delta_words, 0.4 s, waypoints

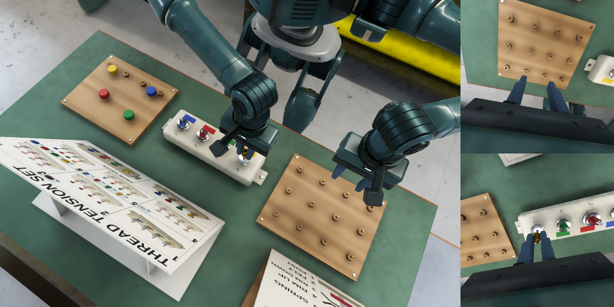R 51 613 302, 0 100 0, -85 0 52, 14. L 261 576 223, 0 100 1, -85 0 52, 42. Base. Camera 706, 2 90 44, 100 -3 0

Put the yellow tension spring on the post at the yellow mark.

R down 22 close 7 L right 0 B500500500
